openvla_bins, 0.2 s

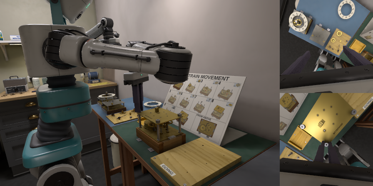R -4 71 721, 7 97 21, -51 22 -83, 14. L -182 -173 1042, 7 97 21, 91 3 -40, 128. Base. Camera 357, -7 -98 -21

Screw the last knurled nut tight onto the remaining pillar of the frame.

128 128 128 132 186 141 57 128 128 128 128 128 128 255 128 128 128
